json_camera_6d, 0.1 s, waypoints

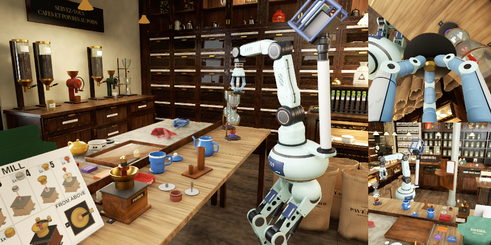R 372 -228 1856, -1 98 20, 23 -19 95, 16, tips 0 -16 146, 15 9 146, -13 8 146. Base. Camera 536, 0 -98 -20
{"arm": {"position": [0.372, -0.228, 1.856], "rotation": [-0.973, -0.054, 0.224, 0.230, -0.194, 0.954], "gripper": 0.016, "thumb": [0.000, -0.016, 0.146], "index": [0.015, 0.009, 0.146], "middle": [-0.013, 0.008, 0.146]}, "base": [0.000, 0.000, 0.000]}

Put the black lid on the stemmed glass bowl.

{"arm": {"position": [0.376, -0.250, 1.877], "rotation": [-0.975, -0.054, 0.215, 0.221, -0.201, 0.954], "gripper": 0.001, "thumb": [0.000, -0.001, 0.139], "index": [-0.004, -0.003, 0.135], "middle": [0.004, -0.002, 0.135]}, "base": [0.000, 0.000, -0.001]}
